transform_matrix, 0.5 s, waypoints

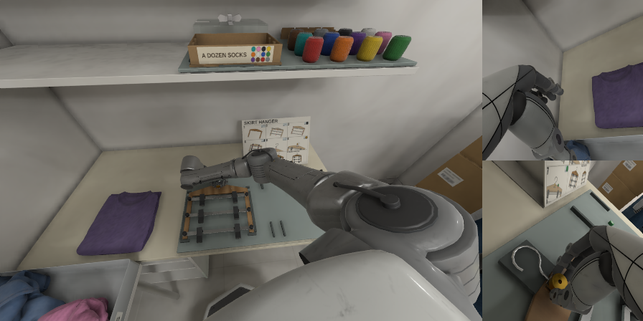R 646 -178 804, 0 1 -100, -21 -98 -1, 18, tips 16 32 134, 26 67 135, 6 66 135, -11 47 61. L 496 450 1171, 0 0 -100, -100 0 0, 104, tips 9 10 133, 25 -112 135, 6 -113 135, -11 -113 131. Base. Head -29 46. Camera 127 -36 1536, 61 -34 -72, -48 -88 0
right matrix: 0.978 -0.207 0.001 0.646 -0.207 -0.978 0.008 -0.178 -0.001 -0.008 -1.000 0.804; gripper: 0.018; thumb: 0.016 0.032 0.134; index: 0.026 0.067 0.135; middle: 0.006 0.066 0.135; ring: -0.011 0.047 0.061
left matrix: 0.000 -1.000 -0.002 0.496 -1.000 0.000 0.000 0.450 0.000 0.002 -1.000 1.171; gripper: 0.104; thumb: 0.009 0.010 0.133; index: 0.025 -0.112 0.135; middle: 0.006 -0.113 0.135; ring: -0.011 -0.113 0.131
base: 0.000 0.000 0.000
head: -0.499 0.798

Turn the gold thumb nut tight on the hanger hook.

right matrix: 0.825 -0.565 -0.004 0.644 -0.565 -0.825 -0.001 -0.177 -0.003 0.003 -1.000 0.805; gripper: 0.004; thumb: 0.016 0.050 0.129; index: 0.024 0.058 0.133; middle: 0.006 0.060 0.133
left matrix: 0.000 -1.000 -0.001 0.496 -1.000 0.000 0.000 0.450 0.000 0.001 -1.000 1.171
base: 0.000 0.000 -0.001
